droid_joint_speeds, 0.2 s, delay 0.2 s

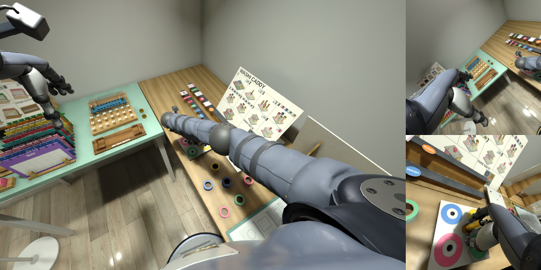R joints 59 -5 -79 24 41 -96 140, 591 -155 40, -1 0 -100, -27 -96 1, 35, tips 15 22 124, 23 72 126, 6 71 125, -10 40 66, -22 40 59. L joints 104 50 -72 122 77 -98 69, 474 173 496, 0 0 -100, -100 0 0, 96, tips 15 12 123, 21 -106 124, 4 -106 125, -13 -107 122, -28 -104 102. Torso joints 844. Base. Head -20 52. Camera 121 -25 728, 58 -21 -79, -34 -94 0

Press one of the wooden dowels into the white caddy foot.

[0.16, 0.58, 0.01, 1.40, -0.04, -0.54, -0.20, 0.65, 0.000, 0.000, 0.000, 0.000, 0.000, 0.000, 0.000, 0.000, 0.000, 0.000, 0.000, 0.000, 0.000, 0.000, 0.000, 0.00, 0.01, 0.00, 0.01, 0.00, 0.00, 0.00, 0.00, 0.000, 0.000, 0.000, 0.000, 0.000, 0.000, 0.000, 0.000, 0.000, 0.000, 0.000, 0.000, 0.000, 0.000, 0.000, 0.000, 0.000, 0.000, 0.00, 0.00, 0.00]
